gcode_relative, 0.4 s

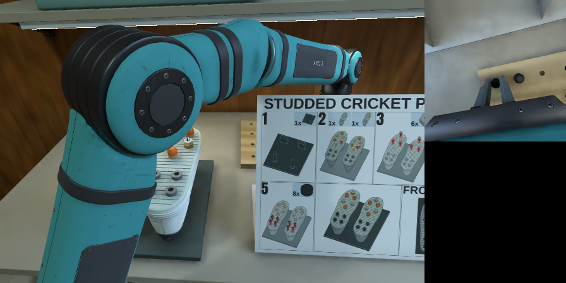R 433 -678 33, -25 8 -97, 30 96 0, 19. Base. Camera -83 -265 478, 82 -15 -55, -21 -98 -5

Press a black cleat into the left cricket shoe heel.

G91 G1 X0.3 Y0.5 Z10.8 A0.0 B0.0 C0.0 S9.4
